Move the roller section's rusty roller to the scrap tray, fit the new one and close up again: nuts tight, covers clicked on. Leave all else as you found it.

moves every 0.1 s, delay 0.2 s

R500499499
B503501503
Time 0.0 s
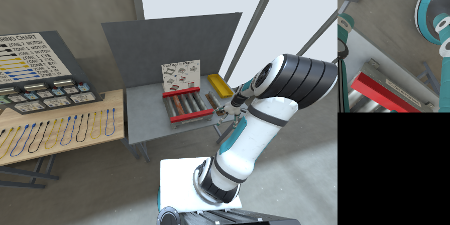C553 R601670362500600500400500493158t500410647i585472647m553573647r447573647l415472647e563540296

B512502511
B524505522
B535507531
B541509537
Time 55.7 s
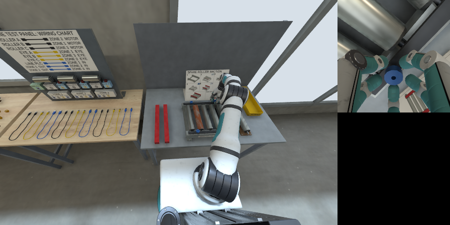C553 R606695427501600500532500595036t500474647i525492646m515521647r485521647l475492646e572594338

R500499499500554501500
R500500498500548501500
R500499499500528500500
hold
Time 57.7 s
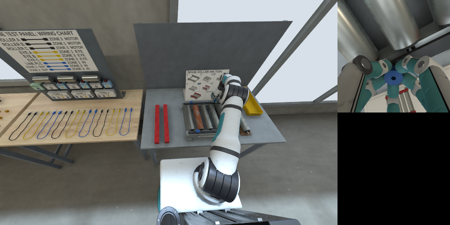C553 R606695427500600500463500593021t500482647i517494646m511514647r488514647l482494647e573593338

R500498499500445499500
R499497499500445499500
R499497499500446500500
R500498499500446500500
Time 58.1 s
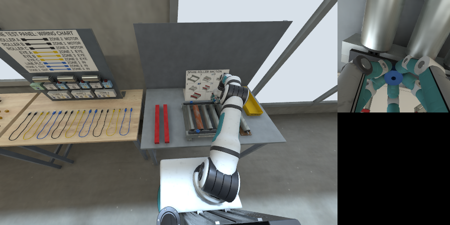C553 R606695427501600500407501538021t500482647i517494646m511514647r488515647l482494647e572593338

R500499499500445500500
R500498499500445500500m487486489l518505489
R499498499500446500500
R499498499500446500500
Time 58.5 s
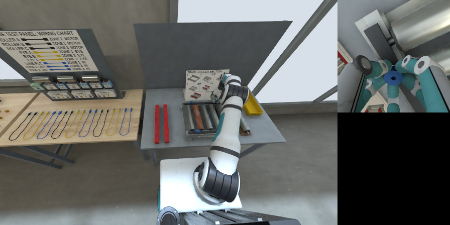C553 R606695427500600500405500469021t500482647i517494646m511514647r489515647l482494647e572593338

R499498499500456500500
R500498499501476500500
hold
Rt500512493i486504492m489488491r511487491l516504491
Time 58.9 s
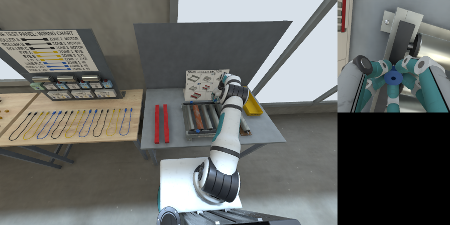C553 R606694427500600500446500416021t500482647i517494646m511515647r488515647l482494647e572593338

Rt500510495i489503494m490491493r509489493l513503493
R499494499
R498484499
R489478504500504500500m491490493r510489492
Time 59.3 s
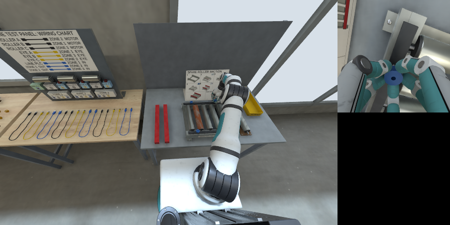C553 R606694427500600500448500415021t500482647i517494646m511515647r488515647l482494647e572593338

R472481513500511500500
R454489517499519500500
R444495513500525500500t500511494i488504493m490489492r510488491l515504492
R440498506500528500500t500512493i486504492m489487491r511486490l516505491
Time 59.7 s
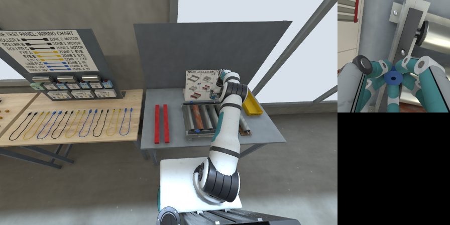C553 R598687431500600501439500421021t500482647i517494646m511515647r488515647l482494647e569590338

R439498499500529500500t500513493i484505491m488486490r512485489l518505490
R439498497500530501500t500514492m488485489r513484488l519505489
R439499496500530501500
R439500495500530500500r513484489
